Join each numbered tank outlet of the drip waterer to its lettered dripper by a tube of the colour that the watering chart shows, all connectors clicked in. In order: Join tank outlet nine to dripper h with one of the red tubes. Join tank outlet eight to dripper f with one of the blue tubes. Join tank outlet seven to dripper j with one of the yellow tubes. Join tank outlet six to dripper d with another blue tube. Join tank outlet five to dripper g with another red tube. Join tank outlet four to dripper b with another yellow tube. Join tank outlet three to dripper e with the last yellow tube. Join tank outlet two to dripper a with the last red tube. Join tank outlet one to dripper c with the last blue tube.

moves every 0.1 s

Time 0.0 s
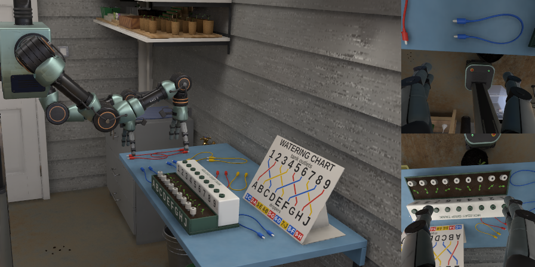C517 R483654709500600500463500593126t500425646i512574647m488574647e415623678 L422688786500600500537500407126t500575645i512426647m488426647e349641758

R499499499 L499499500
hold
hold
hold
hold
hold
hold
L499499499
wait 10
R499499499500499500500t500501500i500499500m500499500 L500498499500501499500t500499500i500501500m500501500
R504498495500495500500t500509500i500491500m500491500 L508495498498504496500t500491500i500509500m500509500
R510496489499490500500t500512500i500488500m500488500 L519490495496508492500t500488500i500512500m500512500
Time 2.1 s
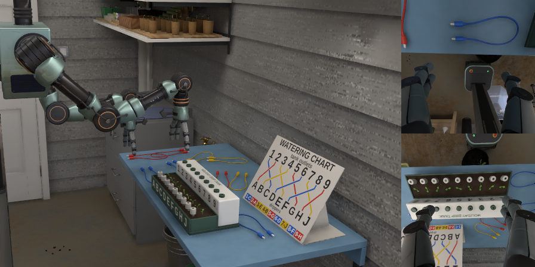C517 R484654707500600500458500591120t500431646i512568647m488568647e415622678 L425687786503600498534497406120t500569646i512432647m488432647e349641758

R519493481499483500500t500511499i500489499m500489499 L532482492493512486500t500489500i500511500m500511500
R525491474499477500500t500508499i500490499m500490499 L542476489491516482500t500492500i500511500m500511500
R530488466499472500500t500506500i500489500m500489500 L547468487491519478500t500494500i500511500m500511500
R531485461499469500500t500506500i500488500m500488500 L548463484491520476500t500494500i500511500m500511500
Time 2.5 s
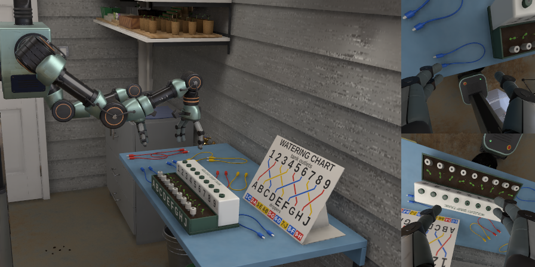C517 R495650696500600498430501572095t500442646i512554647m488554647e423618671 L443676780527595483508480402095t500558646i512446647m488446647e354639762

R531482458500469500500t500506500i500488499m500488499 L546460483491520475500t500494500i500511500m500511500
R530481457500469500500t500507500i500488494m500488494 L545458483491520474500t500493500i500511496m500511496
R527480457501470500500t500508500i500487488m500487488 L543455482491520473500t500492499i500511491m500511491
R523480461501473500500t500509499i500487486m500487486 L540454482491519473500t500492500i500513485m500513485
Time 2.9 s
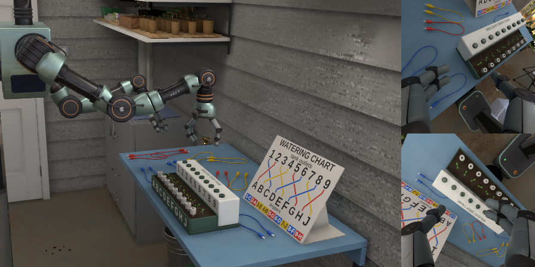C517 R507643679500600499407500536068t500451646i512536638m488536638e433609660 L462659772549577460472471408071t500550646i512462641m488462641e360636767

R517483468501479500500t500509495i500489490m500489490 L538452482490518471500t500491496i500511488m500511488
R511487476501485500500t500509491i500490495m500490495 L536451483489517470500t500491493i500511493m500511493
R504493488501492500500t500510489i500491499m500491499 L530453484489515471500t500491489i500510497m500510497
R500496496t500512489i500495500m500495500 L526453483489514470500t500488487i500506499m500506499
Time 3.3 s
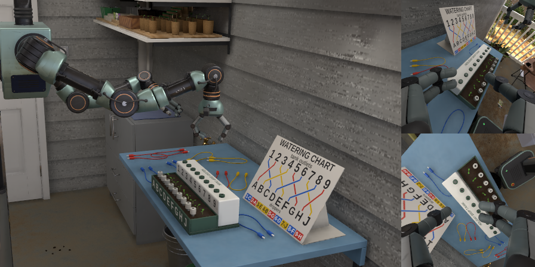C517 R512639670500600501402499518043t500464635i512524631m488524631e437604654 L477639764563546437440476423045t500537637i512475631m488475631e367631773

Rt500510493i500495500m500495500 L520458484490512471500t500490491i500504500m500504500
Rt500507496i500496500m500496500 L516462486490510473500t500492495i500502500m500502500
Rt500505499 L512469489491507478500t500494499
Rt500505500 L508478493494504484500t500495500
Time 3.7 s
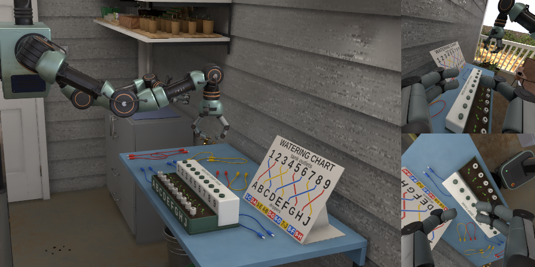C517 R512639670500600500402500518029t500474630i512520631m488520631e437604654 L484624759564515425425490434032t500527629i512478631m488478631e371627775

Rt500503500 L503487497497502491500t500496500
Rt500505499i500498499m500498499 Lt500497500
Rt500501500i500499500m500499500
Rt500503499i500497499m500497499
Rt500502500i500501500m500501500
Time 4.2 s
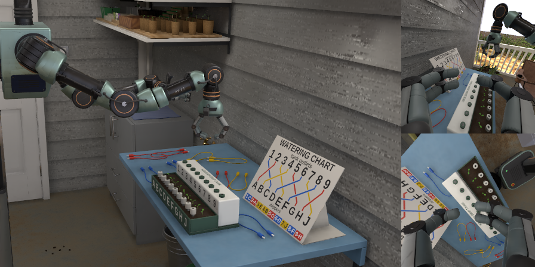C517 R512639670500600500402500519022t500478629i512518630m488518630e437604654 L484622758564510424424493435028t500523630i512478631m488478631e372626775

hold
R498498500 L498499500
R497497500 L497499500
hold
hold
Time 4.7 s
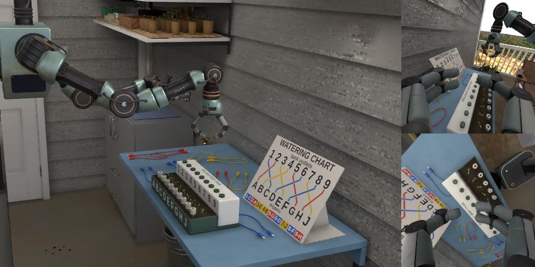C517 R511639670500600500402500518023t500479629i512519630m488519630e437604654 L484622758564510424424493435028t500523630i512478631m488478631e372626775

hold
hold
B500506500
B500518500
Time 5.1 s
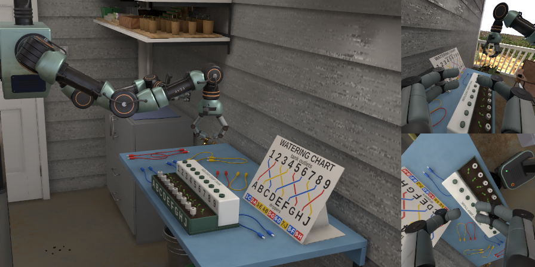C517 R511639671500600501402499518023t500479629i512519630m488519630e436604655 L484622758564511424424493435028t500523630i512478631m488478631e372626775

B501532500
B501543501
B501553501
L496499505 B501561501
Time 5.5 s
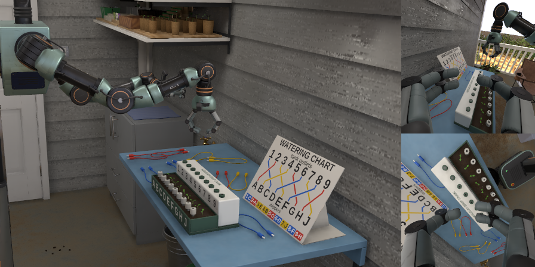C517 R504639689500600500402500518023t500479629i512519630m488519630e431604670 L477622777564511424424493435028t500523630i512478631m488478631e366626791

B502566501
B502568501
B502567501
B501563501
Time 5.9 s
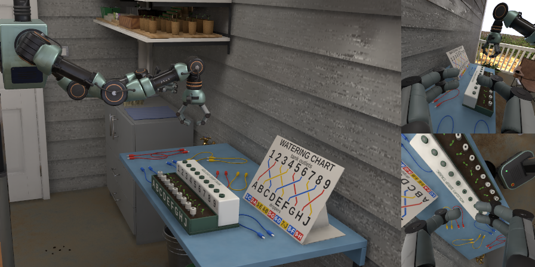C517 R495639716500600500402500518023t500479629i512519630m488519630e421604696 L467622803565510424425493435028t500523630i512478631m488478631e356626816

B501557501
B501548501
B501537501
B501526501
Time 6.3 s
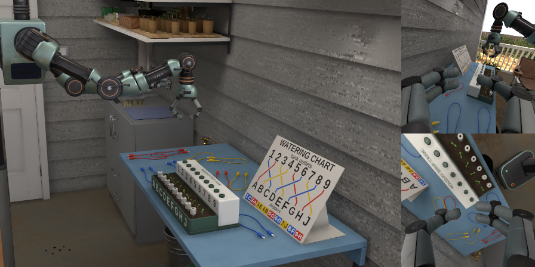C517 R488638735500600500402500518023t500479629i512519630m488519630e414604715 L460622822565510424425493435028t500523630i512478631m488478631e348626836

B501512501
R501501494 B505504503
B514501509
R500500498500500500500 B526504516
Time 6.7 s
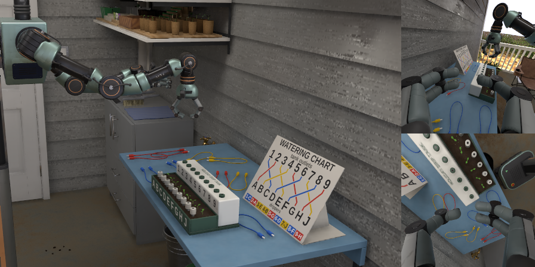C517 R490638738500600501401500516023t500479629i512519630m488519630e415604721 L461621825566511426426493433028t500523630i512478631m488478631e349626840

B537507523
B545509528
B551510532
B553511533
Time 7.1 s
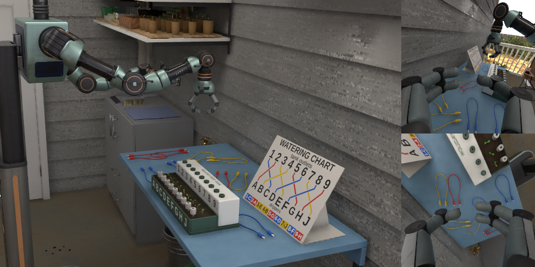C517 R508639767500600500400500508023t500479629i512519630m488519630e433604739 L472623851572510431432492427028t500523630i512478631m488478631e357626853

B553511533
B548510530
B540508526
B530506520
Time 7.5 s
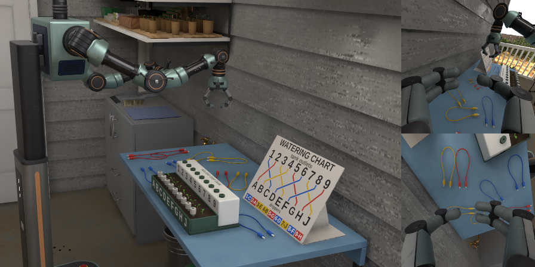C517 R523639794500600500400500500023t500479629i512519630m488519630e451605762 L480622875577511437438493422028t500523630i512478631m488478631e365627869

B518503512
hold
R496497495
hold
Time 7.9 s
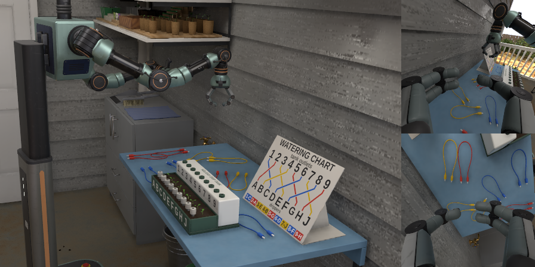C517 R524639798500600500400500498023t500479629i512519630m488519630e455605767 L480622878578510438439493421028t500523630i512478631m488478631e367627872

hold
hold
hold
hold
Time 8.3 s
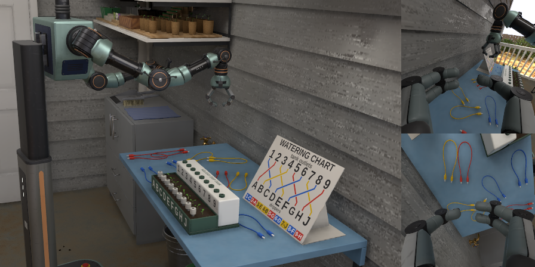C517 R525639798500600500400500498023t500479629i512519630m488519630e455604767 L481622879578510438439493421028t500523630i512478631m488478631e367626872

hold
hold
hold
hold
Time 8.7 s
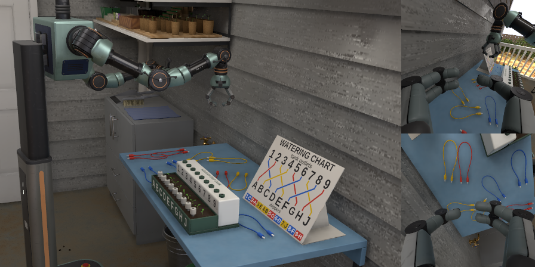C517 R524639798500600500400500499023t500479629i512519630m488519630e455604767 L480622878578510438439493421028t500523630i512478631m488478631e367627872

R499501501 L499501500
R499504501e501502502 L500504501e502502502
R498508501e501508502 L499509501e502508502
R498513499e501513502 L498513500e502514502
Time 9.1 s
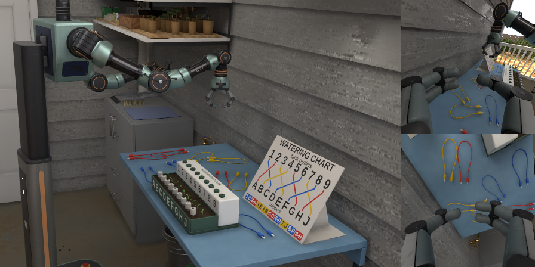C517 R525642798500600500400500499023t500479629i512519630m488519630e455606767 L481625879578510438439493421028t500523630i512478631m488478631e367628873

R498517499e501516502 L498517499e502518501
R498521499e501519502 L498521499e502520501
R498525500e500521502 L498525500e501521501
R498526500e500521502 L498526500e501520501
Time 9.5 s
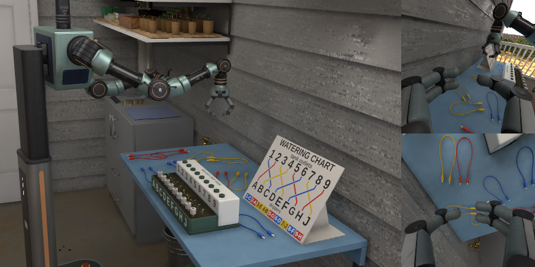C517 R525651798500600500400500499023t500479629i512519630m488519630e454615767 L480635878578511438439493421028t500523630i512478631m488478631e367637872

R499522500e500519502 L499523500e502519501
R499520500e501519502 L499520500e502519501
R498519499e501519502 L498519500e502520502
R498521499e501520502 L498521499e502520501
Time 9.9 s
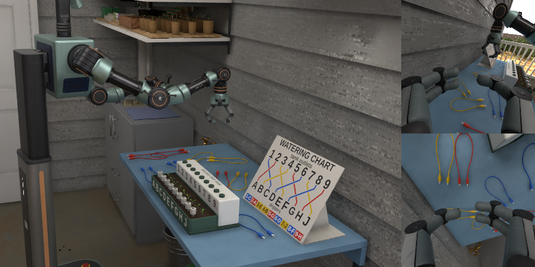C517 R525661798500600500400500498023t500479629i512519630m488519630e454624767 L480644879578510438439493421028t500523630i512478631m488478631e367646872

R498519500e501519502 L498520499e502520501
R498520500e501519502 L499521500e502520501
R498520500e501519502 L499520500e502520502
R499521499e501520502 L498521500e502520502
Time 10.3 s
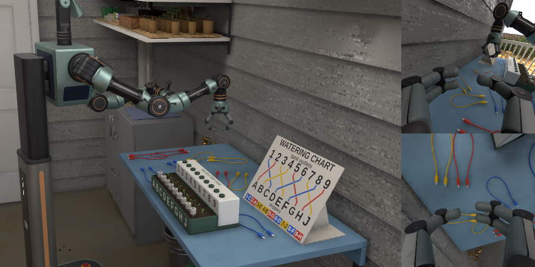C517 R525670798500600500400500498023t500479629i512519630m488519630e454633767 L480653878578510438439493421028t500523630i512478631m488478631e367654872

R499521499e501520502 L498520500e502521501
R499521500e501520502 L498521500e502521501
R498522500e501521502 L499522500e502521501
R498520500e501520502 L499521500e502520501
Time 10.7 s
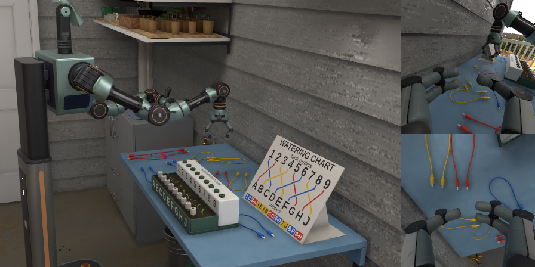C517 R525679798500600500400500498023t500479629i512519630m488519630e454642767 L480662879578511438439493421028t500523630i512478631m488478631e367664873

R498520500e501520502 L499520499e502520501
R498521500e501520502 L498521499e501521501
R498521499e501520502 L498521499e501520501
R499521499e501520501 L498521500e501520501
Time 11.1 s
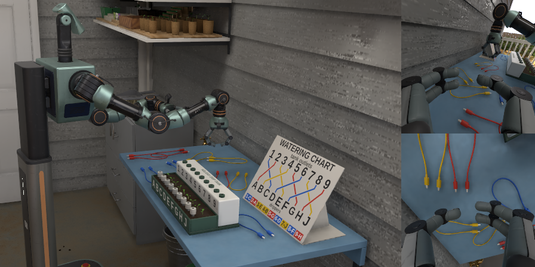C517 R524688798500600500400500499023t500479629i512519630m488519630e454651767 L480671878578510438439493421028t500523630i512478631m488478631e367673872

R499520499e501519502 L499520500e502520502
R499520500e501519502 L499520500e502520502
R498520500e501520502 L499520500e502520501
R498521500e500520502 L498521500e501520501
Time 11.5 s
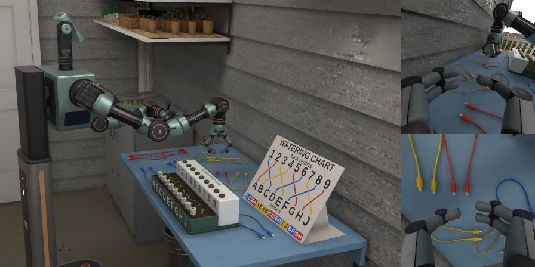C517 R525697798500600500400500499023t500479629i512519630m488519630e454660767 L480680878578510438439493421028t500523630i512478631m488478631e367682873

R498520500e501519502 L498520500e501520501
R498520500e501519502 L498520500e501520501
R499517500e501518502 L499518499e502520501
R499513500e502517502 L499514499e502519501
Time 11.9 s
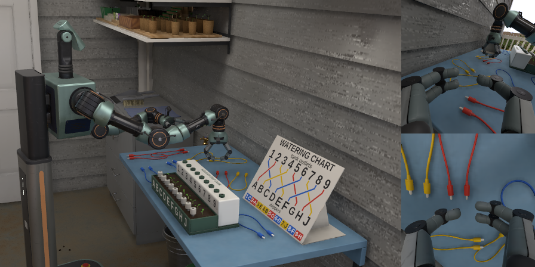C517 R525705798500600500400500498023t500479629i512519630m488519630e454669767 L480688878578510438439493421028t500523630i512478631m488478631e367691873

R499508499e502511502 L499508500e502513501
R498503499 L499503500
hold
hold
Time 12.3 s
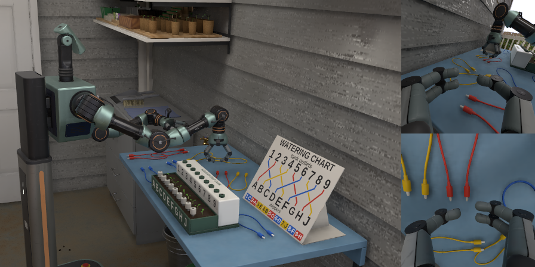C517 R525706798500600500400500499023t500479629i512519630m488519630e455672767 L480690878578510438439493421028t500523630i512478631m488478631e367694873

hold
hold
R499500500
hold
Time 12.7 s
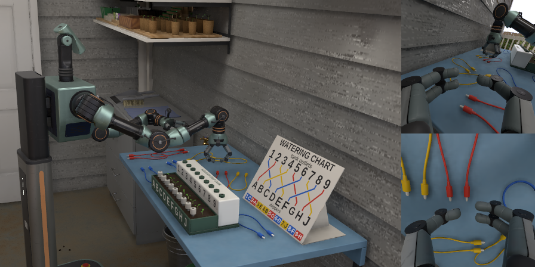C517 R525707798500600500400500499023t500479629i512519630m488519630e455672767 L480690878578510438439493421028t500523630i512478631m488478631e367694873

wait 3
R499506492500499500500
R500514485500498500500
R500519481500497500500
R500518485
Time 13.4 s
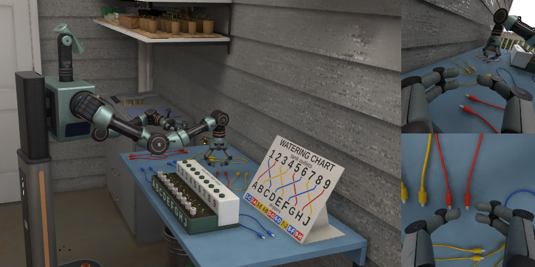C517 R525712793500600500400500496023t500479629i512519630m488519630e454675764 L480690878578510438439493421028t500523630i512478631m488478631e367694873

R498515490
R496512496
R493508498
R490507499 L498499500
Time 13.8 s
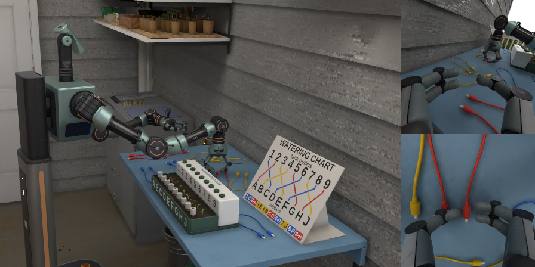C517 R524717791500600500400500495023t500479629i512519630m488519630e452678761 L480690878578510438439493421028t500523630i512478631m488478631e367694873

R490508499
R494507500500499500500
R497504500
R498502500
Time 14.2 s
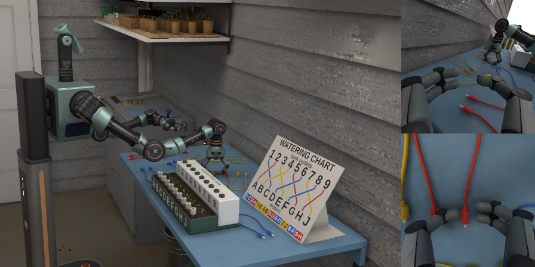C517 R522720791500600500400500495023t500479629i512519630m488519630e451681760 L480690878578510438439493421028t500523630i512478631m488478631e367694873

hold
hold
hold
Rt500505500i500495500m500495500
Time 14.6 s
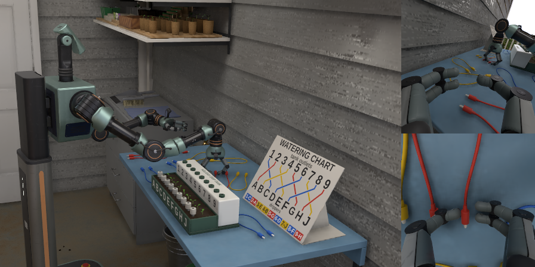C517 R521720791500600500400500495023t500479629i512519630m488519630e450681760 L480690878578510438439493421028t500523630i512478631m488478631e367694873

hold
hold
Rt500503500i500496500m500496500
Ri500496501m500496501
